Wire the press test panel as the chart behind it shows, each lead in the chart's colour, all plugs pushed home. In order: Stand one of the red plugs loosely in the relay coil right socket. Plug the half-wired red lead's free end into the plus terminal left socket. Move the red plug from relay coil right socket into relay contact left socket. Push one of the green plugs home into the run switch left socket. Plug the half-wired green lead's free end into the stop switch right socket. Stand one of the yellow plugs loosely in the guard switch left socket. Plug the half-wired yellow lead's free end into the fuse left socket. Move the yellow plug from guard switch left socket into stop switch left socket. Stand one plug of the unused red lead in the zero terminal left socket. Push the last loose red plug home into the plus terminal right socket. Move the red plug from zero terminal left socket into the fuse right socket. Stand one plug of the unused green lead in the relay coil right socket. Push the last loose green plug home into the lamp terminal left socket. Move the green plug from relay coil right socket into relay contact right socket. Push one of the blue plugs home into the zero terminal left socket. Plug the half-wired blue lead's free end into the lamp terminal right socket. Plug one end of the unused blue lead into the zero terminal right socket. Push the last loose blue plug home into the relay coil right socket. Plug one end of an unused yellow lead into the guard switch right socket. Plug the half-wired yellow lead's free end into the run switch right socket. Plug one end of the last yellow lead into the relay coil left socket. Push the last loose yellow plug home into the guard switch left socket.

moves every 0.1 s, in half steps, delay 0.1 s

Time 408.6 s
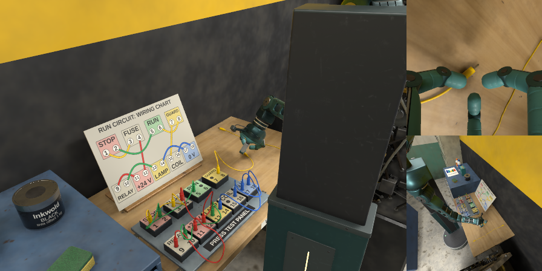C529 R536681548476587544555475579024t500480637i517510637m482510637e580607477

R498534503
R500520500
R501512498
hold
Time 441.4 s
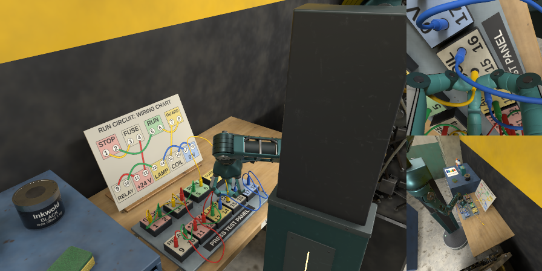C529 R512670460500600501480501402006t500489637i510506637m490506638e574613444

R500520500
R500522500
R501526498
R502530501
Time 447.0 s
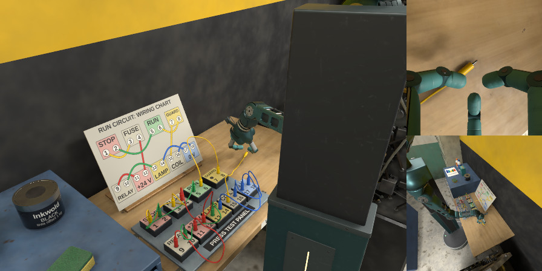C529 R538678545521587545597475503024t500480637i518510637m482510637e578611465

R502546514500496500500
R499534504
R500522500
R500510500
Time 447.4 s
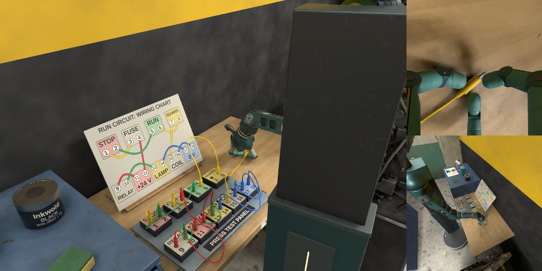C529 R538686547521587546597474505024t500480637i518510637m482510637e576609469

R500504500
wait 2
Rt500503500i497499500m502499500
Rt500506500i496497500m504498500
hold
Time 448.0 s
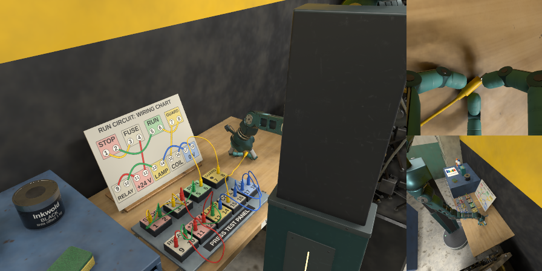C529 R538686547520587545597475505021t500481636i517510637m483510636e576609469

Rt500504500i496498500m504498500
Rt500500499i498499499m502499499
Rt500502498i495497497m505497497
Rt500504497i493496495m507496495
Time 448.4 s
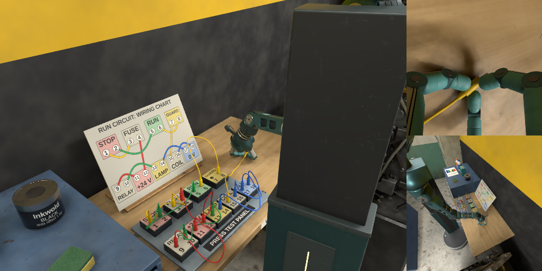C529 R538686547521587545597475505013t500485636i513507636m487508636e576609469

Rt500503499i496498498m504498498
Rt500504498i499499500m504497497
R500494500i502501502
R500488500m504497497
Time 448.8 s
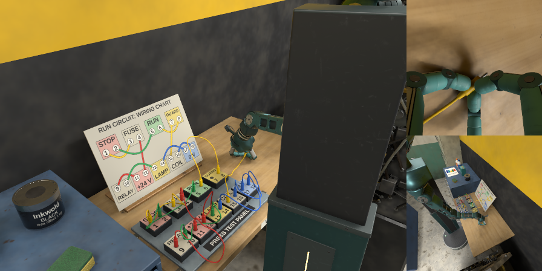C529 R538686547521587545597475505009t500486636i509505633m487507636e576609469

R500478500m504497497
R500470500
R500464500
R500466500
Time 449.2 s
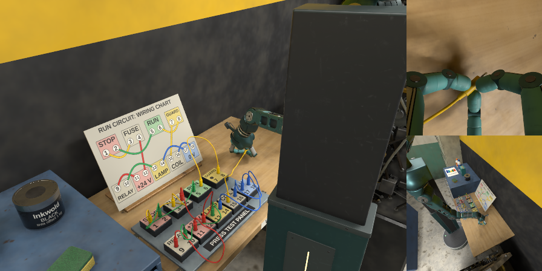C529 R538681547520587546597475505010t500486636i510506634m487507636e577610467

R500478500
Ri500500501m504496497
Rt500504497m504496497
Rm504496497
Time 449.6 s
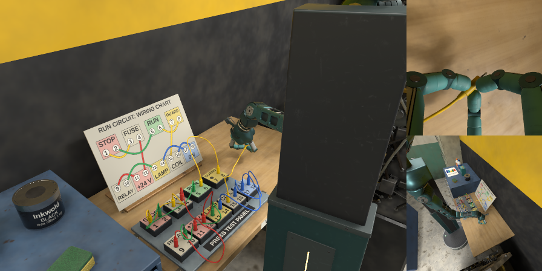C529 R538677547520587545597475505010t500486636i510506635m487507636e577610467

R501496498500496500500m505495496
R502478484494484501500i499499500m505495496
R506456469489472501500m505495496
R510438459486460502500t500505496m505495495
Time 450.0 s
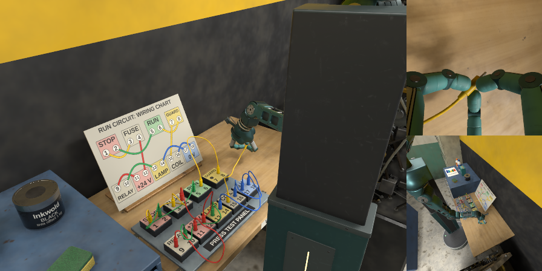C529 R538674545516588545596475514010t500486636i510506635m487507636e580611465

R510430449482452504500i498499499m506494495
R506430444480450502500t500506495m506494494
R501436437483450502500m507494494
R494444427492452504500m507493494
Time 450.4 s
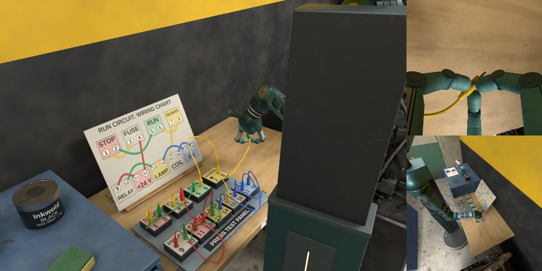C529 R539659533500593536585481549010t500486636i509505635m487507636e583612462

R487452416502452507500m507493494
R479464407511452509500m507493494
R472476404514456508500m507493494
R462488406511460506500i499499500m507493494
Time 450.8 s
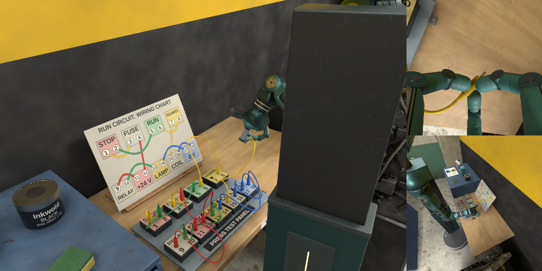C529 R536650517484592536566483573010t500486636i509505635m487507636e587614453

R453500412504464501500m507493494
R442512421491474493500m507493494
R433520429478486483500i500499500m506493494
R429524438472492478500m506493494
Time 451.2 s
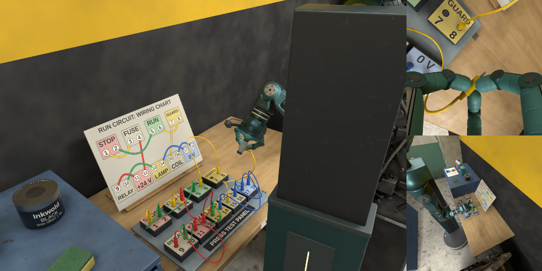C529 R525650495476592531544482588010t500486636i509505635m487507636e587614448

R433528447473492479500m506493494
R447524458478494483500i500500501m507493494
R464516469484496488500m507492494
R481506482491498495500m506493494
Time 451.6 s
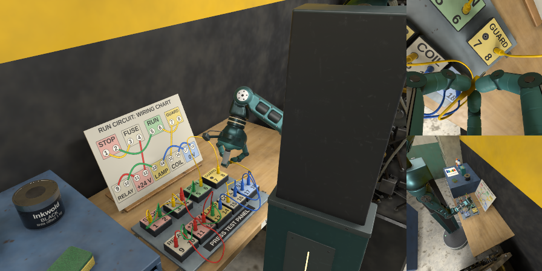C529 R512656484490599514537491592010t500486636i509505635m488507636e576612455

Rt500504497i502501501m504495496
Rm503495496
Rm504495496
Rm504495496
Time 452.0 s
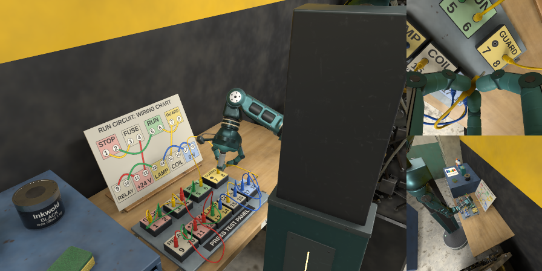C529 R511656482491599511537493593011t500486636i511506636m488507636e575612455

Rt500505496i499499499m505494495
Ri498498499m506494495
Rm506493495
Rt500506496m506493494
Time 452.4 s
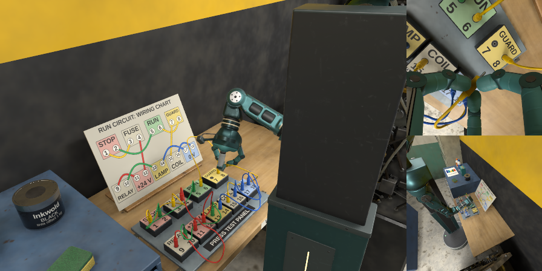C529 R510656482491599511537493593010t500486635i510506635m488507636e575612455

Rm506493494
R500504500498500499500m506493495
R498524503495500496500i500499500m506493495
R496544505491500493500m505493495
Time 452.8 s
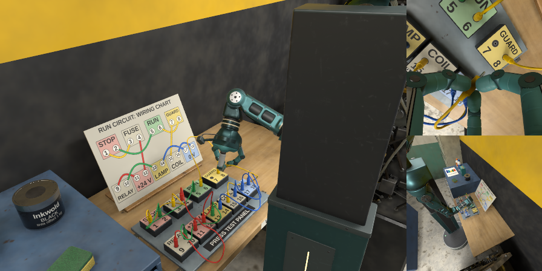C529 R510659482492599510537494593010t500486635i510506635m488507636e575612456

R497560508486500489500t500505496i501500501m505493495
R497570508484500488500m505494495
R495564506491500493500m505493495
R496550505497500498500t500506496i499499500m506493494
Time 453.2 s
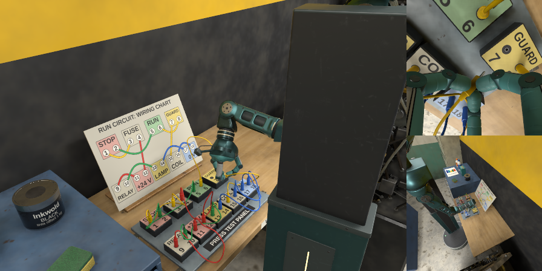C529 R510671484500600500536500593010t500486635i510506636m488507636e570610460

R495526506i498499499m507492494
R493506509i499499500m506493494
R491494511t500504497i501500500m504494496
R489488514t500505497i497498497m505495496
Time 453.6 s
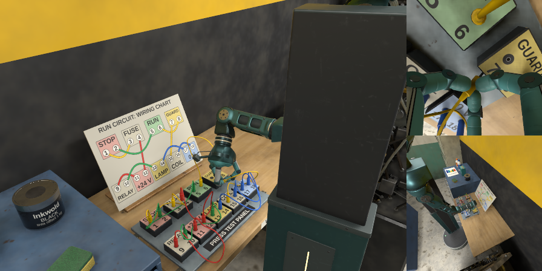C529 R508676485500600500536500593009t500486635i510506635m488507636e567609463

R488488516t500503498i499499498m503496497
R488490516m504496497
R488492516m504496497
R489496514m504496497
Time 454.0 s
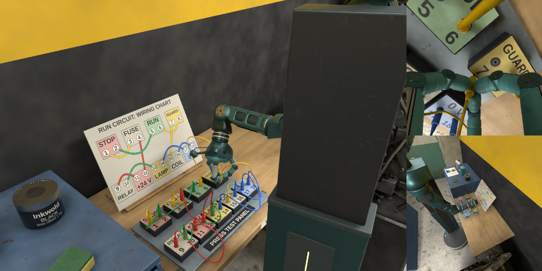C529 R506673489500600500536500593008t500486635i508505634m488507636e564607465

R494498508
Rt500504498i498499499m506497497
R502492497t500505498i496498498m507496496
R505482494
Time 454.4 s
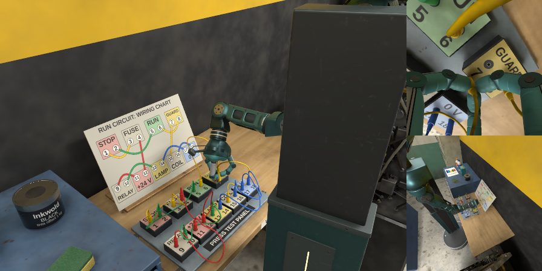C529 R505673490500600500536500593009t500487636i509505634m488507636e563607466

R501478498t500505497i496497497m507496495
R493480505t500505497
R482488516m507496495
R473496524
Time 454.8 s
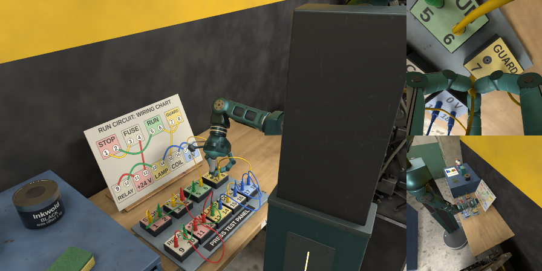C529 R503669491500600500536500593008t500487636i508505634m488507636e562606467

R472500526
R478500521
R488500511
hold
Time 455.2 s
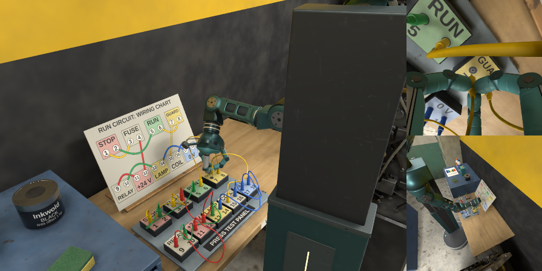C529 R499669495500600500536500593008t500487636i508505634m488507636e557602471

hold
hold
hold
R494506501506500505500
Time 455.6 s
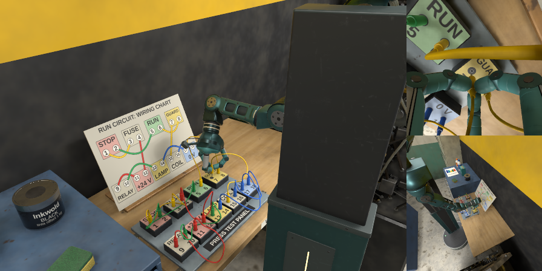C529 R499669495500600500536500593008t500487636i508505634m488507636e557602471

R492510501511500509500
R497508500
R503506500
R504508501
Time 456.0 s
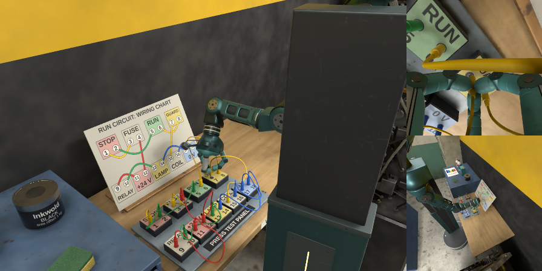C529 R498670495496600505536497593008t500487636i508505634m488507636e558604469

R503508500
R500510500t500506497i496497498m508496495
R500514500i495497497m509495494
R500516500t500507496i494496496m510494494
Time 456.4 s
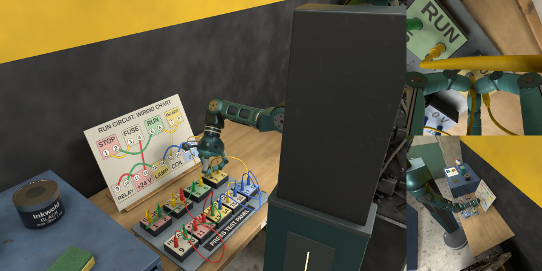C529 R498671495496600505536497593007t500487635i508505633m488507635e558604470

R503518500i493496496
hold
hold
R500512500
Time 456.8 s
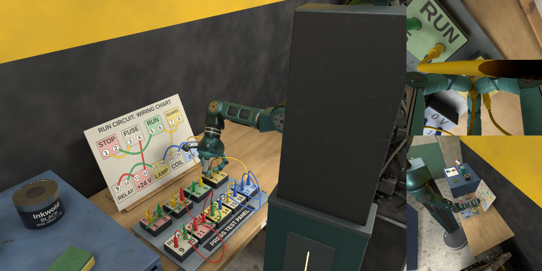C529 R498672495496600505536497593007t500487635i508505633m488507635e558604470

hold
hold
hold
R500504500
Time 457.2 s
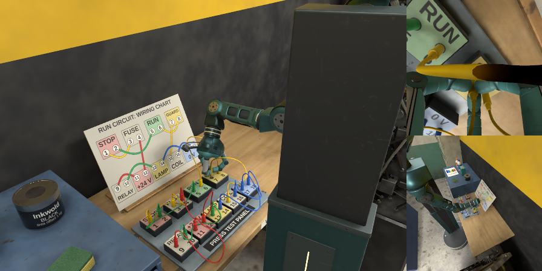C529 R498672495496600505536497593007t500487635i508505634m488507635e558604470

R500496500500500500500
R501492498
R502488497i494497496m509495494
Rt500505497i495497497m507496495
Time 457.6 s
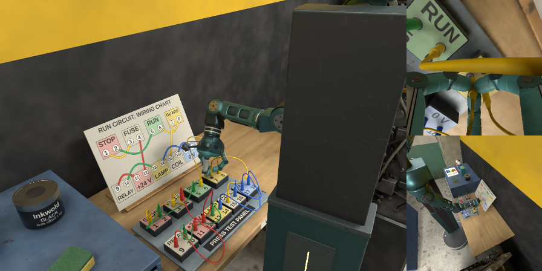C529 R498671495496600505536497593007t500488636i508505634m488507636e559604469

hold
hold
hold
R497500498
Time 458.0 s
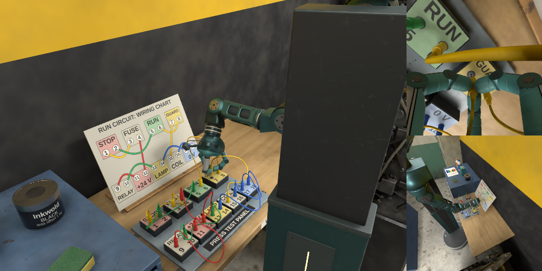C529 R498670495496600505536497593007t500487636i508505634m488507636e559604469

R497502498
R500506497
R503508500
R504508501
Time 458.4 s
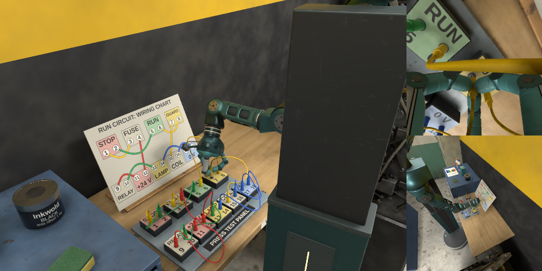C529 R498671494496600505536497593007t500487636i508505634m488507636e559604469

R504508501
R501508498
R500510500t500506496i494497496m509495494
R497508500t500506497i495497497m508495495
